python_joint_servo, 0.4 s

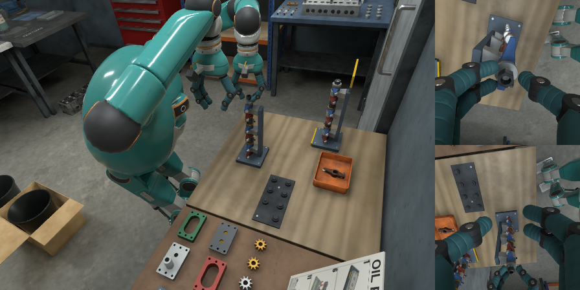R joints 156 93 -87 118 -47 108 88, 328 -255 378, 0 0 -100, -91 41 0, 33, tips 0 -26 145, 12 25 147, -12 25 147. L joints 132 32 -69 89 -69 99 -100, 408 -71 280, -1 -1 -100, -99 16 1, 22, tips 0 20 145, 12 -18 147, -12 -19 147. Torso joints 408. Base. Camera 431 -844 780, -14 72 -68, 99 9 -10
right.servo_j([2.717, 1.621, -1.519, 2.067, -0.818, 1.888, 1.530])
right.gripper.move(0.033)
right.move_thumb(0.000, -0.026, 0.145)
right.move_index(0.012, 0.025, 0.147)
right.move_middle(-0.012, 0.025, 0.147)
left.servo_j([2.300, 0.565, -1.203, 1.561, -1.199, 1.723, -1.744])
left.gripper.move(0.022)
left.move_thumb(0.000, 0.020, 0.145)
left.move_index(0.012, -0.018, 0.147)
left.move_middle(-0.012, -0.019, 0.147)
torso.move(0.408)
base.move(0.000, 0.000, 0.000)

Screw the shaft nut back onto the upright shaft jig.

right.servo_j([2.725, 1.619, -1.515, 2.062, -0.814, 1.895, 1.533])
right.gripper.move(0.034)
right.move_index(0.012, 0.025, 0.146)
right.move_middle(-0.012, 0.026, 0.147)
left.servo_j([2.401, 0.590, -1.330, 1.558, -1.116, 1.635, -0.846])
left.gripper.move(0.023)
left.move_thumb(0.000, 0.021, 0.145)
left.move_index(0.012, -0.019, 0.147)
left.move_middle(-0.012, -0.020, 0.147)
torso.move(0.406)
